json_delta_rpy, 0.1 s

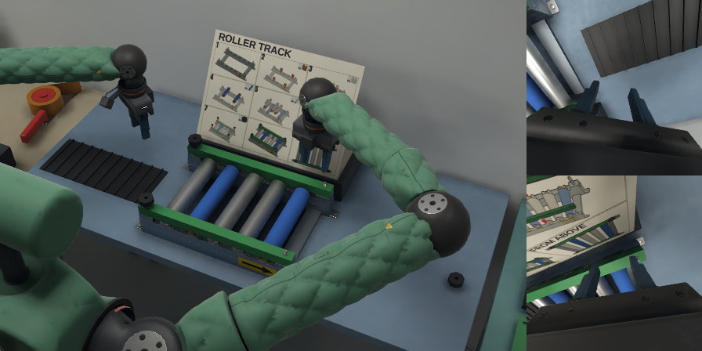R 809 -238 142, 0 0 -100, -16 -99 0, 52. L 718 223 160, 0 0 -100, 52 85 0, 51. Base. Camera -390 -682 1322, 65 32 -69, 43 -90 -1

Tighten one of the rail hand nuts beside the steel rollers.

{"right": {"position": {"x": 2.7, "y": -22.9, "z": -3.6}, "rotation": {"roll": 0.2, "pitch": 0.2, "yaw": -0.5}}, "left": {"position": {"x": 3.2, "y": -6.9, "z": 0.5}, "rotation": {"roll": 0.0, "pitch": 0.0, "yaw": 4.1}}}
